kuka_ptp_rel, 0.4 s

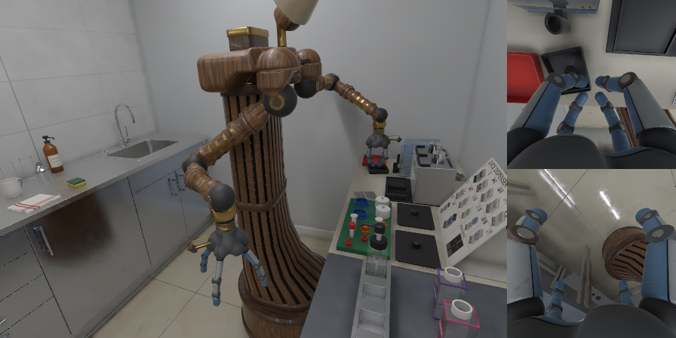R joints -6 -58 71 130 54 -98 -131, 2 -616 57, 0 0 -100, 0 100 0, 195, tips 0 -110 179, 109 0 179, 0 109 179, -109 0 179. L joints 86 89 -119 126 -109 67 -1, 446 449 77, 0 0 -100, 70 -72 0, 28, tips 0 24 179, 24 0 178, 0 -24 179, -24 0 179. Torso joints 361. Base. Camera 383 -1243 695, -37 86 -36, 93 36 -9

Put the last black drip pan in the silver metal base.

L: PTP_REL {A1 1.30, A2 -2.33, A3 -0.42, A4 -1.61, A5 -1.29, A6 0.52, A7 7.33}
L: GRIP(27.7)
